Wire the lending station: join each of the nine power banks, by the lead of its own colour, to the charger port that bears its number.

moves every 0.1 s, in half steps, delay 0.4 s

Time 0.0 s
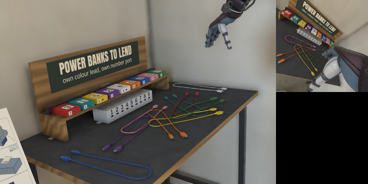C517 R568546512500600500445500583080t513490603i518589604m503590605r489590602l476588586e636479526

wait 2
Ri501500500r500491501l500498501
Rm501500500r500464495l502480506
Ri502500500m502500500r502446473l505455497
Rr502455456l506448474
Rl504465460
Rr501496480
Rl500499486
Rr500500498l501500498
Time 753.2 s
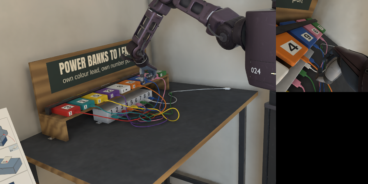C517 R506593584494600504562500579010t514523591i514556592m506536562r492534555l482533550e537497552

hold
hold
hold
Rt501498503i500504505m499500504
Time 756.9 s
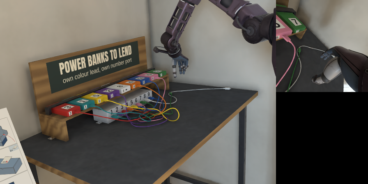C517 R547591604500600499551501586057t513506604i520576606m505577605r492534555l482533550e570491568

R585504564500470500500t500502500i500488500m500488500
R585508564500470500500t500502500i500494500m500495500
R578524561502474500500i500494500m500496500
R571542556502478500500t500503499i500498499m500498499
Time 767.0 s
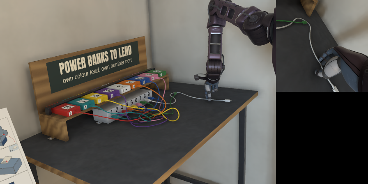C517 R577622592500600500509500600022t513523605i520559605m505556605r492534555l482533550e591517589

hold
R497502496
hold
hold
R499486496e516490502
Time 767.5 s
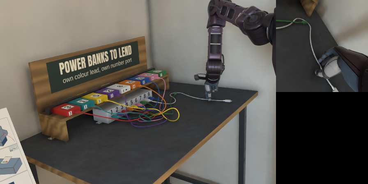C517 R577622592500600500509500600020t513523605i520555605m505556605r492534555l482533550e591517589

R499470496
R500450498
R500438498i500501500
R500444498
R500460498
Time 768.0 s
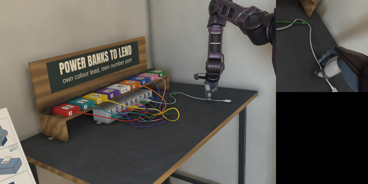C517 R577619592500600500509500600020t513523605i520555605m505556605r492534555l482533550e593515589

R500478498
hold
hold
hold
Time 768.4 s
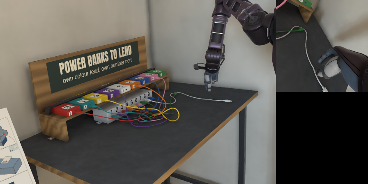C517 R577608592500600500509500600020t513523605i520556605m505556605r492534555l482533550e600505586

Rt500499500i500502501m500499500
Rt499492501i499510502m499493495
Rt500481501i497522501m499484481
Rt500472499i496528498m500483468
Rt500474498i495524497m501488467
Ri495514497m501495478
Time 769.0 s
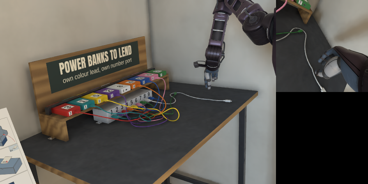C517 R577607592500600500509500600022t513521605i520559606m505554604r492534555l482533550e600504586

Rt500492498m500500489
Rm500500494
hold
R500498498500502500500t501508500i500492500
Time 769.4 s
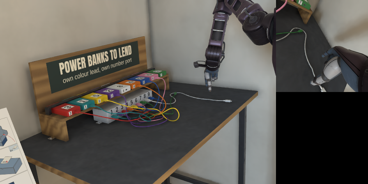C517 R577607592500600500509500600057t512493604i514588604m505536568r492534555l482533550e600504586

R501500496500510500500t500513496i500488495
R503500495500518500500t500516489i500488494
R503500495500524500500t500513487i500488487
R503500495500530500500t500511491i500489491
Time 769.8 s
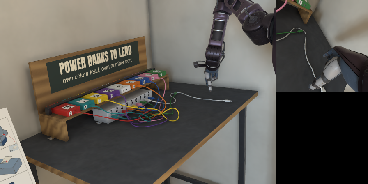C517 R577607592500600500510500600058t513491603i513587604m505537563r492534555l482533550e600504586

R503500495500534500500t501511496i501490494
R505500495500536500500t501510498i501491498
R505500495500538498500t501508499e482504499
R505500495500538498500t500501499i501498499m500500499r500500499l500500499
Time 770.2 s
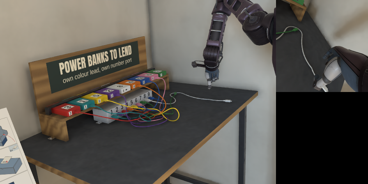C517 R578607592500600500526500596030t513510592i513569593m505536562r492534555l482533550e599505587

R505500495502536500500t500499500i501496500m500501500r500499500l500500501e481500497
R505500495500536500500t500500501i500499500m500500501r500499500l500500501e477496493
R505500495500538500500t499499500i500495499m500500499r500500499l500500499
R505500495500538500500t500504500i500497500m500499500r500501500l501500500
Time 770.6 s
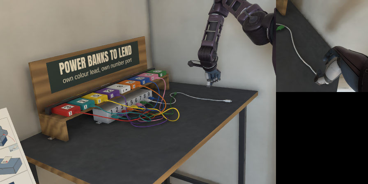C517 R579608591500600499552500586016t514519590i514560591m505536562r492534555l482533550e596506587

R505500495500536500500t500501499i500499500
R505500495500536500500t500504499i500498500m500500499r500500499l500500499
R505500495500538500500t500499500i500499500m500501500r500500501l499500500
R505500495500538500500t500502499i500496499m500500499r500500499l500500499
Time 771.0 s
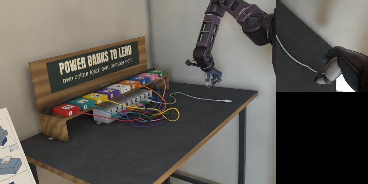C517 R580608591500600500573500568015t513519591i514557591m505537562r492534555l482533550e593506586

R507500495500536500500t501500500i500499500m500500501r500500501l500500501
R507500495500536500500t501503499i501497499m500500499r500500499l501500500
R505500495500538500500t500500501i500500501m500500501r500500501
R505500495500538500500t500501501i500501501
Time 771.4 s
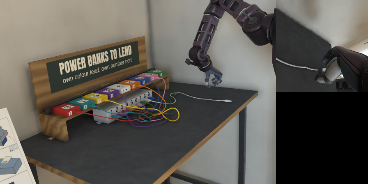C517 R582608590500600500589500546012t514521590i514555591m505537561r492534555l482533549e594507586

R505500495500536498500i499502501
R505500495500536498500
R505500495500538500500
R505500495500538500500
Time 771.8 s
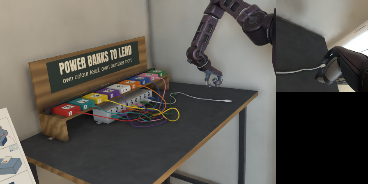C517 R583608590500600500598500519010t514522590i515554591m505536562r492534555l482533550e594508587

R505500495500536500500e513508506
R507500495500536500500
R506500497500538500500
R506500497502538500500
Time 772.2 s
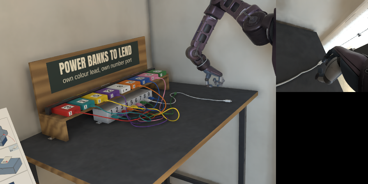C517 R584608589500600499600500492010t514523591i514556592m505536562r492534556l482533550e595509587

R505500495500536500500
R505500495500536500500
R505500495500538500500
R505500495500536500500e519506503
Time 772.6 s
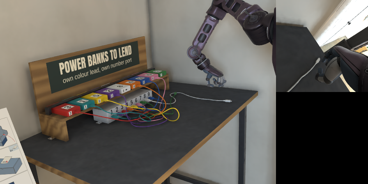C517 R586609589500600500594500465010t514523591i514556592m505536562r492534556l482533550e598510588

R507500495500536500500
R507500495500538500500
R505500493500538500500
R503500493500536500500
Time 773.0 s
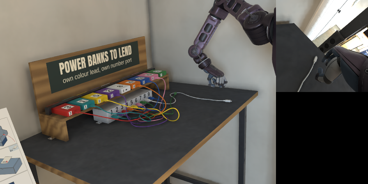C517 R587609588500600500581500441010t514523591i514556592m505536562r492534556l482533550e601511589

R505498495500536500500
R507498495500538500500e529506502
R505500495500538500500e529508502
R505500495500538500500
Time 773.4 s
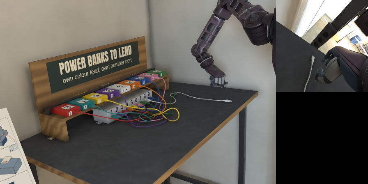C517 R588609588500600500561500421010t514523591i514556592m505536562r492534556l482533550e605511589

R505500495500536500500
R505500495500536500500
R505500495500538500500
R505500495500538500500
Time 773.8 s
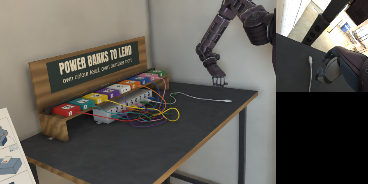C517 R589609587500600500537500407010t514523591i514556592m505536562r492534556l482533550e611512589

R505500495500538500500
R505500495500536500500
R505500493500536500500
R507500495500538500500e521494495
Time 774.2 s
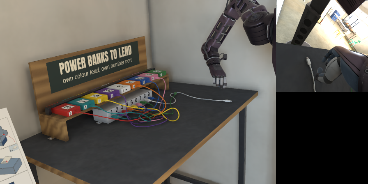C517 R591609587500600500510500400010t514523591i514556592m505536562r492534556l482533550e616511588

R507500495500538500500e511490494
R505500495500536500500e505490495
R503504495500532500500e504494497
R503510495502526500500
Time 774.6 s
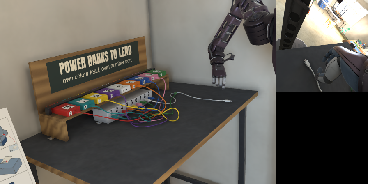C517 R592610586500600500482499402010t514523591i514556592m505536562r492534556l482533550e622511587

R503518495502516500500e495510505
R501518496
hold
R497502496500500500500
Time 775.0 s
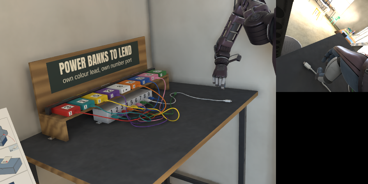C517 R593611586500600500460500409010t514523591i514556592m505536562r492534556l482533550e623509586

hold
R500498498
R503504495
R507518493500498500500
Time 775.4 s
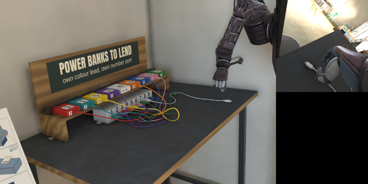C517 R593613585500600500457500410010t514523591i514556592m505536562r492534556l482533550e622510587

R510532488500496500500
R510540488
R509540491500498498500
R503534493
R499524496
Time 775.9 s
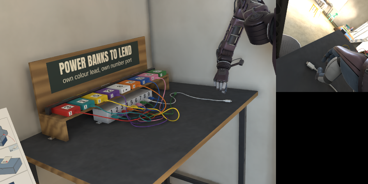C517 R595617584500600500458500409010t514523591i514556592m505536562r492534556l482533550e622513588

R500516498
R500510498
hold
R500500498
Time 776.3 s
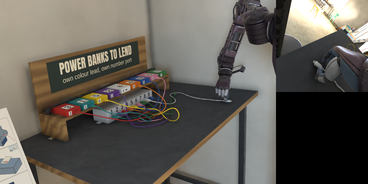C517 R596625583500600499459500409010t514523591i514556592m505536562r492534556l482533550e621520590

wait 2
R498500498t500505500i500496501
hold
R498500500i500495500
R498500500i500495500
Rt500501500i500495500
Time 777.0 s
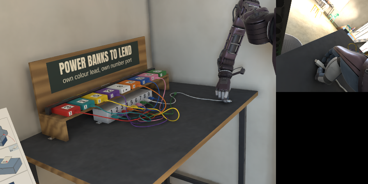C517 R596626583500600499459500409010t514523591i514555591m505536562r492534556l482533550e621521590

Rt500497500i500499500
Rt501501498i501497498m500500499r500500499
Rt501506496i501494496m500500497r500500497l500500498
Rt501509495i502492495
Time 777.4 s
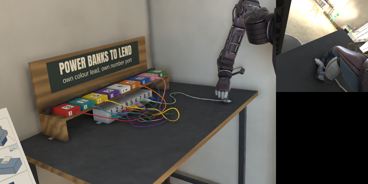C517 R595626584500600499459500409003t514528591i515550592m505536562r492534556l482533550e621521590

Rm500500497
R499496496t501509497i502491496m500500497r500500498l501500498
R500486498500498500500r500500498
R502470500500496500500m500500497r500500498l501500498
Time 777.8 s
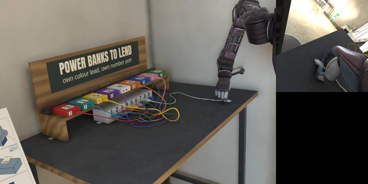C517 R595626584500600500459500409002t515527589i515548591m505536560r492534554l482533549e621521590

R506446501500490500500t501510496i500490495r500500498l500500498
R506428501500482502500
R507432503500472500500m500500498r500500498l500500498
R505448505500466500500
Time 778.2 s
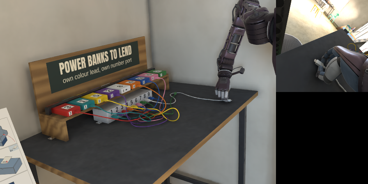C517 R595624584500600499460500408001t515528590i517548591m505536557r492534552l483533546e621518590

R503468506500464500500
R501480506500462500500i502490494m500501499r500501499l500501499
R501486504500462500500
R501488504500462500500
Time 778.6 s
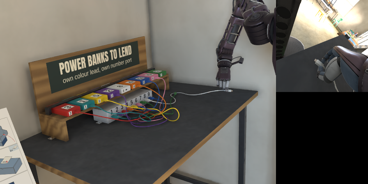C517 R597611585500600500475500403002t514528590i515548592m505536555r492533549l482533544e619507586

R501488504500462500500
R499488504500462500500m500501499r499501499l500501500e482498501
R501488504500464500500
R501488506502464500500
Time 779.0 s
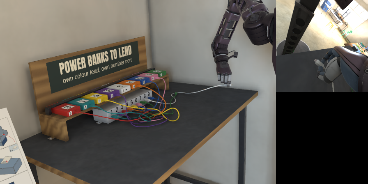C517 R597606587500600500502500400002t514528590i515548592m505537553r492534548l482534543e613504586

R501488504502462500500
R501488504500462500500
R501488504500462498500
R501488504500462500500
